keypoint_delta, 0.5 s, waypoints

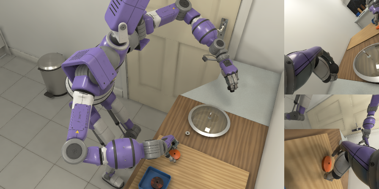R 146 1067 651, 56 82 -9, 15 0 99, 43, tips 15 8 124, 15 87 126, 6 44 74, -10 40 66. L 454 949 966, 33 84 -43, -12 49 86, 34, tips 15 -22 124, 24 -71 125, 7 -70 126, -10 -43 55. Base. Camera 1098, 0 72 69, 100 0 0

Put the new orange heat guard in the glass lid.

R499511500501501504500501496t500504500i501497500m500500500r500500500 L500500500502492487498507513t501482495i499509498m500508498r500500500 B500500500
